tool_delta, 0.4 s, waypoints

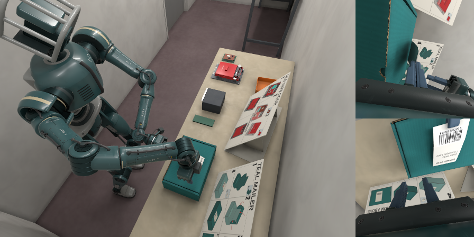R 3 834 328, 11 99 -5, 39 1 92, 36. L -48 897 463, 91 18 -37, 17 -98 -7, 0. Base. Camera 1833, -5 80 59, 100 6 0

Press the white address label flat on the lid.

R518577553500508498500 L500477505507500500501 B500500500
